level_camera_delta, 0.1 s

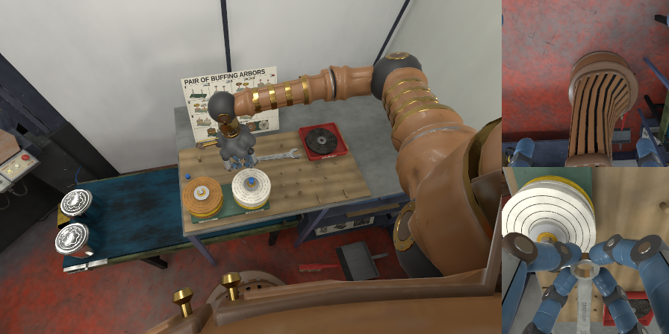R -31 763 461, 14 99 2, 56 -10 83, 23, tips 0 -19 176, 19 0 176, 1 24 178, -24 -1 179. L -616 630 -328, 0 100 0, -79 0 61, 195, tips 0 110 179, 110 0 179, 0 -110 179, -110 0 179. Base. Head -17 60. Camera 989, 0 87 49, 100 0 0

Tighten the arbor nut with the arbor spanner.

R449499482501500500485t499513493i480498489m494469479r533508478 L500500500500500500500 B500500500
